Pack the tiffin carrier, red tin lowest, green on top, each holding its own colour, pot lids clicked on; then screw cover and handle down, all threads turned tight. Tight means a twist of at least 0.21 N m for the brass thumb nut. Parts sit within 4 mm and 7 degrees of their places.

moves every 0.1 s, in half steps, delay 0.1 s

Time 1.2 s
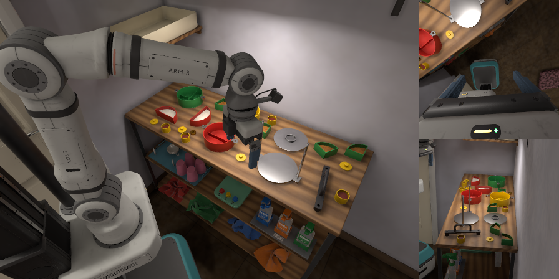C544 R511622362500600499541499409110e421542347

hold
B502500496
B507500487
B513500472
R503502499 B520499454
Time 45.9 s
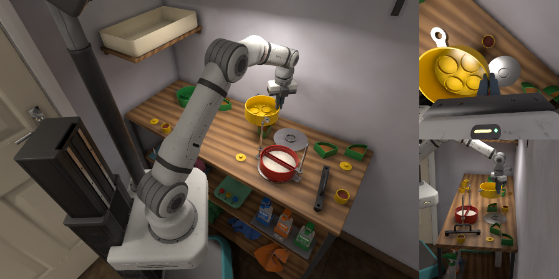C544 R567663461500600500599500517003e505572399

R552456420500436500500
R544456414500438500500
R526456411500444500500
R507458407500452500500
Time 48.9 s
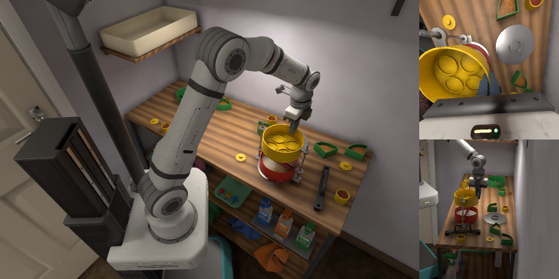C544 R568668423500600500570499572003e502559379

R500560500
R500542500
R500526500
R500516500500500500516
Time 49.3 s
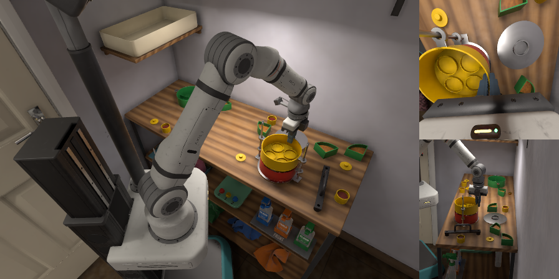C544 R568678423500600500570500572003e506563382

R500506500
hold
hold
R498496499
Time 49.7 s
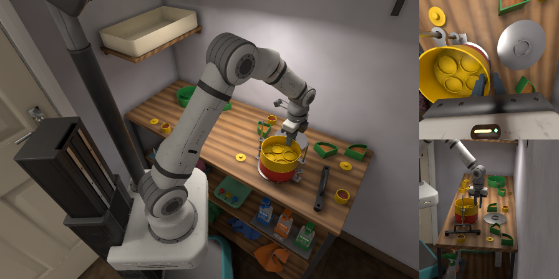C544 R568679423500600500569499572019e506563382

R498482499
R498464499
R499454502
R495456507500504500508
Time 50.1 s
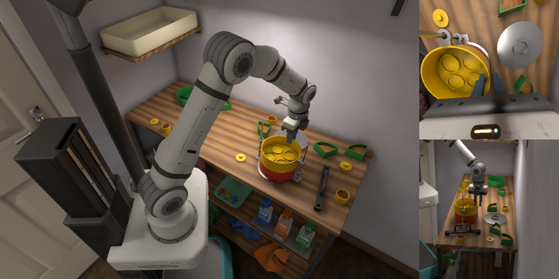C544 R568673423500600500570499572019e504561381

R486470522499510502500
R471484542499518502500
R453498564500528500500
R438508578498534499500
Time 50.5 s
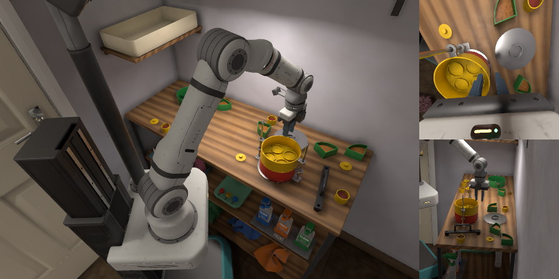C544 R563669431500600500578500563027e500560383

R429516569500534500500
R426522551500528500500
R421526520500518500500
R414532498500508500500
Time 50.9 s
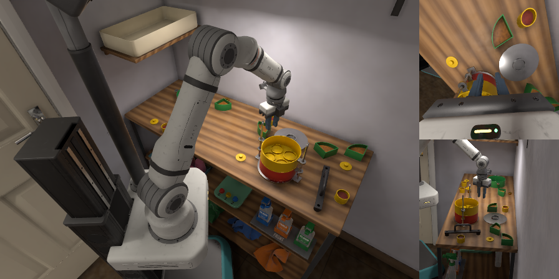C544 R548673442501600499589500546027e494559388

R406542470502500501500
R399550452502494501500
R403554443499490502500
R415556444499490502500
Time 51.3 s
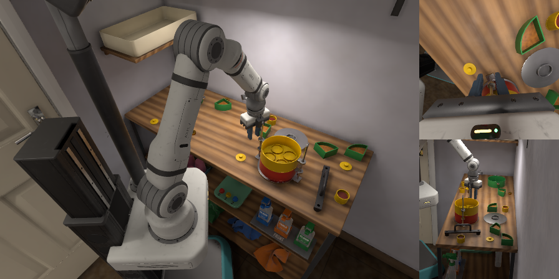C544 R530681435501600500588499548027e488556386

R440550457
R463540471500498500500
R482528486
R492518494
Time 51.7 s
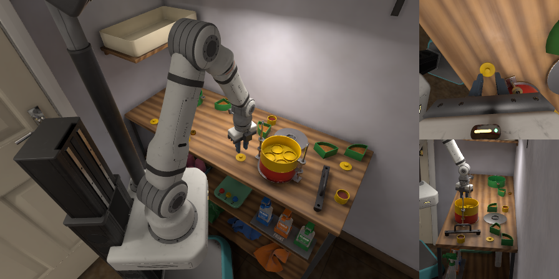C544 R519691427500600500586500551027e486555387

R498508499
R500502500
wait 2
R500512500
R499526502
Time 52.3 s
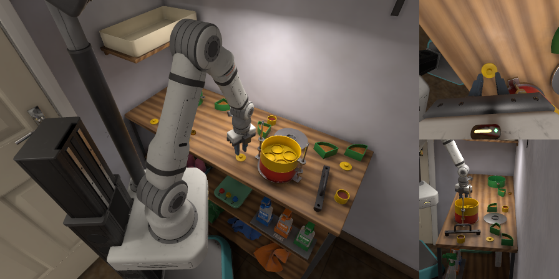C544 R519692427500600500586500551027e486555387

R499534502
R502532501
R500524500
R500516500500500500473
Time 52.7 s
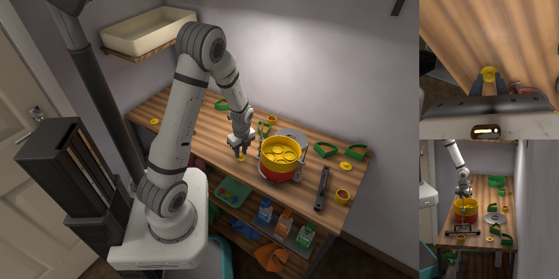C544 R519698427500600500586500551027e489558391

hold
R500502500
hold
hold
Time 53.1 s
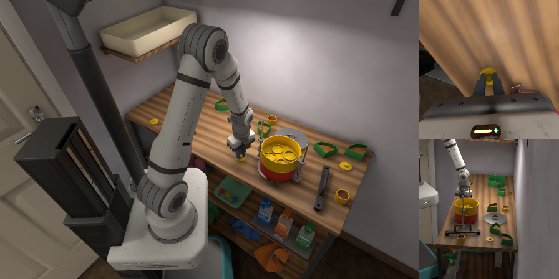C544 R519700427500600500586500551014e490559392

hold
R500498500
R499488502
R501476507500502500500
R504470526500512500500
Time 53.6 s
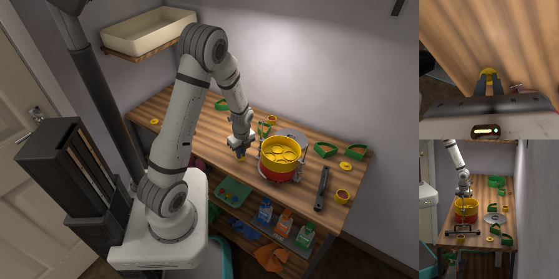C544 R519699427500600500586500551013e490559392

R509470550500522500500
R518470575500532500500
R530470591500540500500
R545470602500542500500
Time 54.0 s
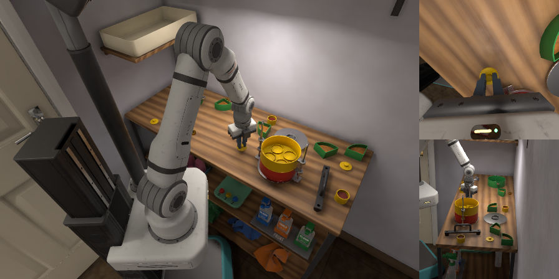C544 R522692441500600500595500532013e488560395

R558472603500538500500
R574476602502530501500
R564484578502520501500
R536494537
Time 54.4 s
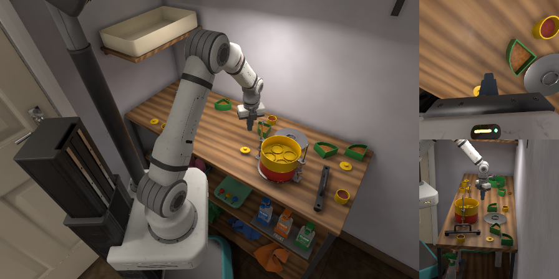C544 R534687459500600500599500511000e492566401

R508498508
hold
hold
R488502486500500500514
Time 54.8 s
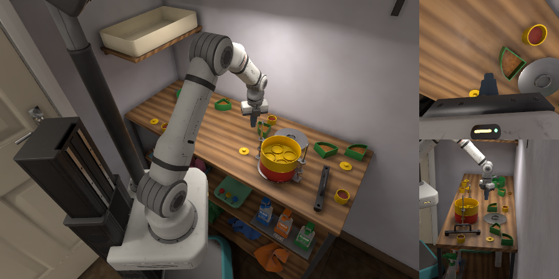C544 R536687462500600500600500509000e494569404

R476504470500498500527
R459510448500494500500
R450514428500488500500
R454514415500478500500
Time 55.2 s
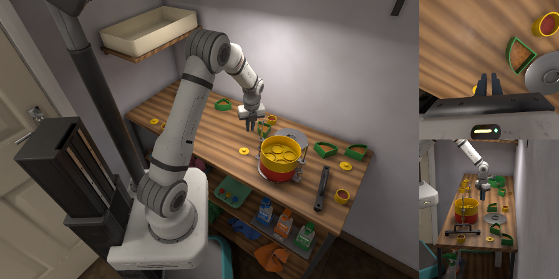C544 R529689452500600500599500513019e491564399

R465514415500470500500
R477514431500472500500
R486512452500478500500
R492508473498486499500
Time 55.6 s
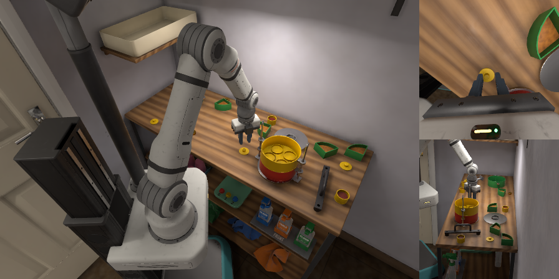C544 R524691439500600500595500530027e489559394

R497506486
R501504494500498500500
R501500498
hold
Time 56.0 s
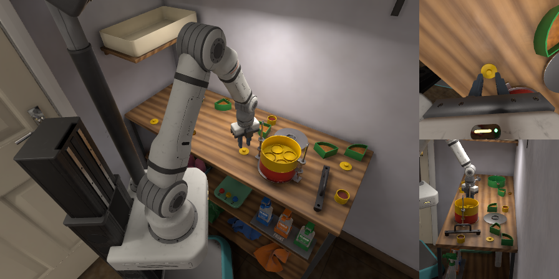C544 R523693436500600500594500535027e489559392

hold
R500512500
R500526500
R500534500
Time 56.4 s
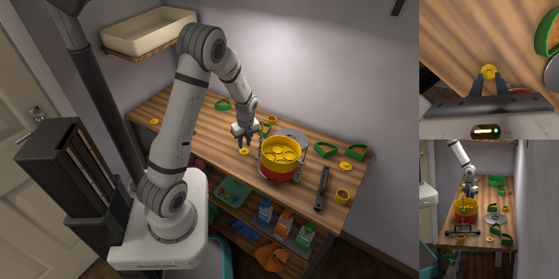C544 R523694436500600500594500534027e489559393

R500534500
R500524500
R500516500500500500473
R500506500
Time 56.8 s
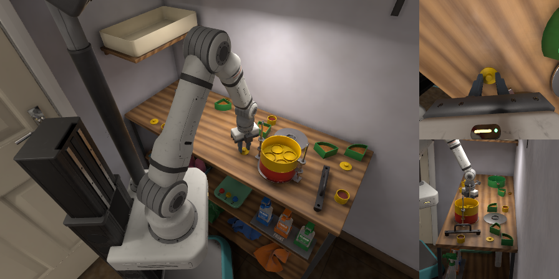C544 R523700436500600500594500534027e492562396

hold
hold
hold
hold
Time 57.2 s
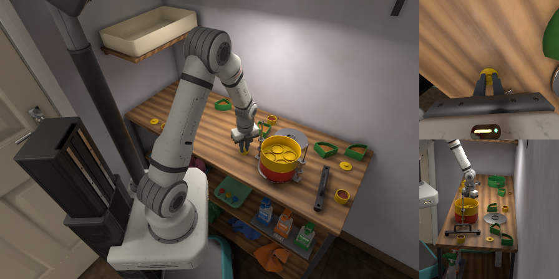C544 R523700436500600500594500534014e492563397

R500498500
R501486503
R501472507500504500500
R509464526500516500500
R517464547500528500500
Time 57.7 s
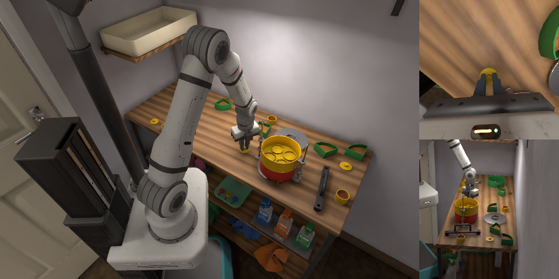C544 R524697437500600500595500532013e491562396

R530464572499538502500
R544462589499544502500
R563464597500542500500
R577472599500534500500
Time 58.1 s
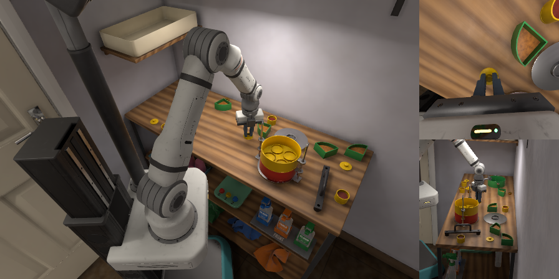C544 R533688455500600499600500502013e493566401

R589480597500524500500
R594488595500518500500
R593496588501514498500
R585500580503510499500
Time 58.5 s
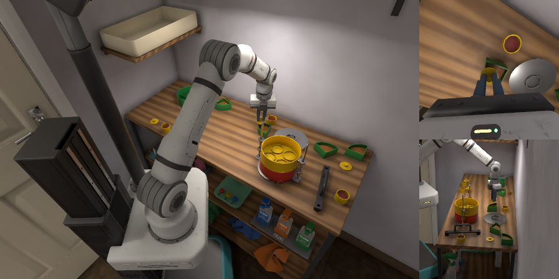C544 R551686474499600499599501487013e502580411

R569502562503506499500
R551504544503504499500
R530504526501504498500
R515502515
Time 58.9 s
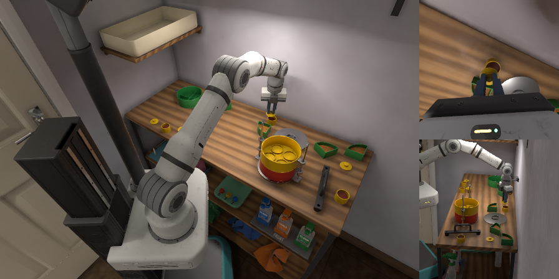C544 R562687484499600500599501483013e508593417

R506502507
hold
hold
hold
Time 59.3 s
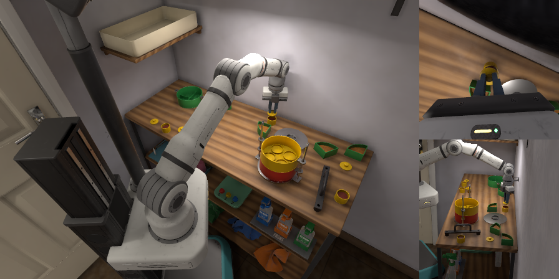C544 R563687485500600500599500483013e509594417

R502512496
R505526493
R505534493
R503528497
R500522500
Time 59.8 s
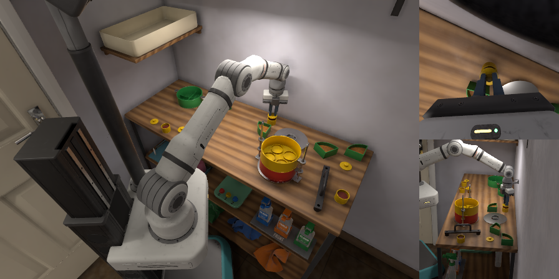C544 R564691484500600499599500483013e510596417

R499520502
R500520500
R498526499
R498528499
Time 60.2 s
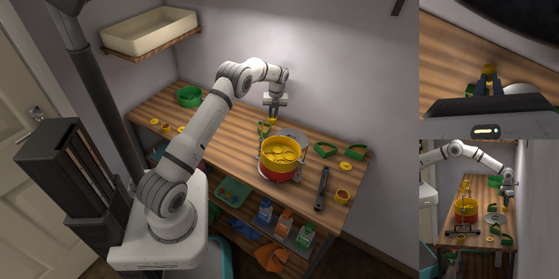C544 R564694484500600500599500483013e510597418

hold
hold
R498510499
R498492499
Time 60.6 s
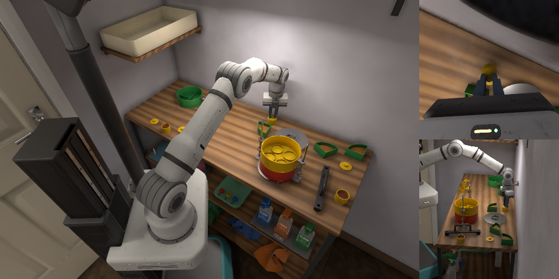C544 R564694484500600500599500483013e510597418

R499468493
R500444480
R504430456
R506430431
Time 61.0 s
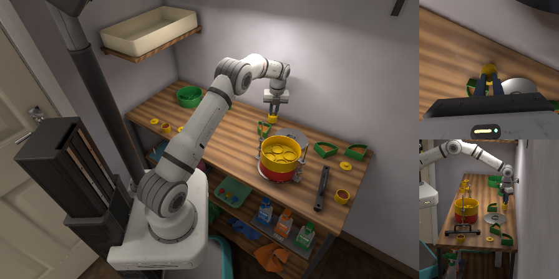C544 R564685480500600500599500483013e509590414

R507428409
R505428398
R504432391
R504438386
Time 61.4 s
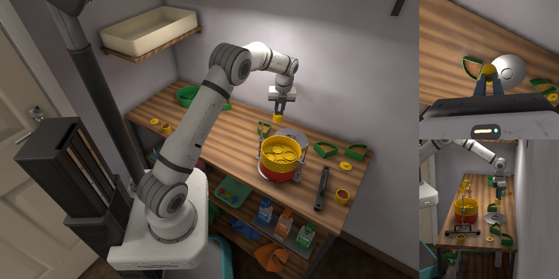C544 R565671460500600500599500483013e506573400

R503446383
R501452381
R500460378
R501470376
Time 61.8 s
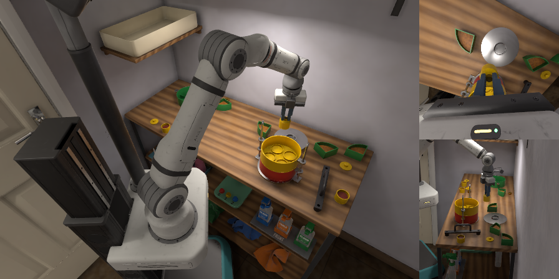C544 R566661436500600500599500483013e500560384

R501486383
R499496397
R498504423
R499508447
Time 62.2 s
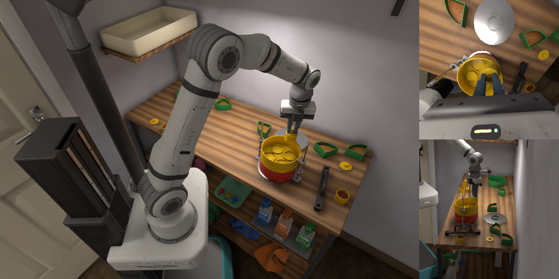C544 R566659415500600500599500483013e496554373

R500510470
R502508486
hold
R500502500
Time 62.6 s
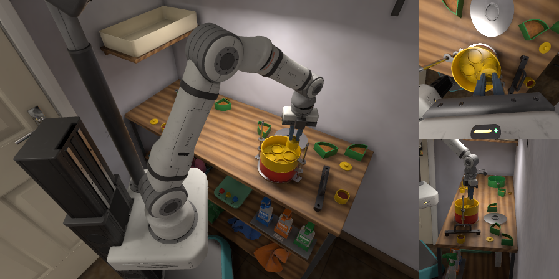C544 R566661411500600499599500483013e497554372

hold
hold
R500512500
R500526500
R502540501
